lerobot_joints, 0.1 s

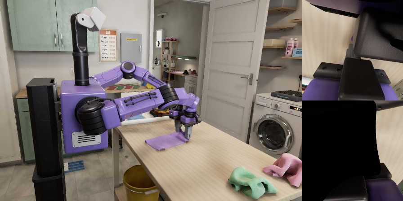R joints 104 0 54 52 -30 -83 -34, 612 -11 873, 1 4 -100, 98 17 2, 3. L joints 117 10 39 72 -23 -65 -28, 602 84 878, 5 -12 -99, -99 -16 -3, 3. Torso joints 699. Base. Camera -8 -959 1357, 37 90 -24, 93 -37 2
{"right_j1.pos": 103.8, "right_j2.pos": -0.4, "right_j3.pos": 54.1, "right_j4.pos": 52.1, "right_j5.pos": -29.9, "right_j6.pos": -83.3, "right_j7.pos": -34.0, "right_grip.pos": 3, "left_j1.pos": 116.9, "left_j2.pos": 10.0, "left_j3.pos": 39.0, "left_j4.pos": 71.9, "left_j5.pos": -22.5, "left_j6.pos": -64.9, "left_j7.pos": -28.3, "left_grip.pos": 3, "t1.pos": 699.3, "forward.pos": 0.0, "left.pos": 0.0, "turn_left.pos": 0.0}

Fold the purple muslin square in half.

{"right_j1.pos": 105.0, "right_j2.pos": 0.7, "right_j3.pos": 54.2, "right_j4.pos": 54.3, "right_j5.pos": -30.1, "right_j6.pos": -82.3, "right_j7.pos": -34.1, "right_grip.pos": 0, "left_j1.pos": 117.6, "left_j2.pos": 10.1, "left_j3.pos": 38.8, "left_j4.pos": 72.6, "left_j5.pos": -22.6, "left_j6.pos": -64.7, "left_j7.pos": -27.9, "left_grip.pos": 5, "t1.pos": 699.3, "forward.pos": 0.0, "left.pos": 0.0, "turn_left.pos": 0.0}
